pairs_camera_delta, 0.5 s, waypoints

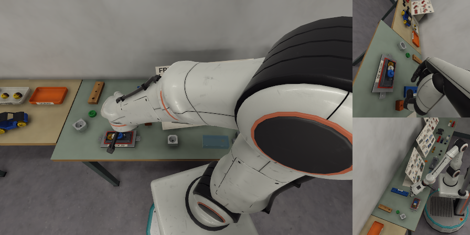R -207 9 749, 23 22 95, -86 -41 30, 14, tips 24 42 155, 25 91 156, 9 62 105, -14 57 94, -31 55 85. Camera 1523, 0 -55 -83

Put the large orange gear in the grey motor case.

position x=+62 y=-10 z=-8 rotation rx=-0.5 ry=+15.3 rz=+29.8 grip=-1 thumb thumb_x=+0 thumb_y=-1 thumb_z=+0 index index_x=+0 index_y=+0 index_z=+0 middle middle_x=+0 middle_y=+0 middle_z=+0 ring ring_x=+0 ring_y=+0 ring_z=+0 little little_x=+0 little_y=+0 little_z=+0
